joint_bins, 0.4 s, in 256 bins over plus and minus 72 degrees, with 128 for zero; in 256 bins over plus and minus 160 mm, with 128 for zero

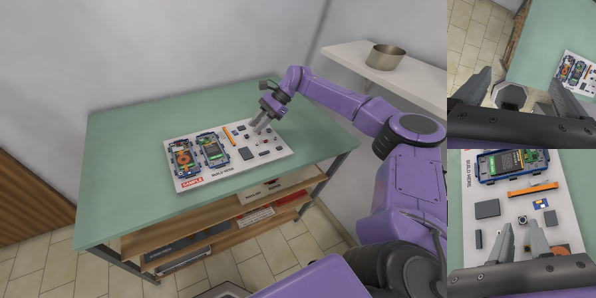R joints 100 60 75 69 106 97 -116, 574 -338 63, 1 63 -78, 100 -1 0, 27. L joints 167 -9 -34 75 66 -108 -162, 506 339 384, 28 -18 -94, 17 -96 23, 94. Torso joints 634. Base. Head -22 48. Camera 123 -30 529, 62 -25 -74, -37 -93 0

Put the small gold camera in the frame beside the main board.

126 127 127 121 129 130 120 74 128 128 128 128 128 128 128 255 128 128 128 128 128 128
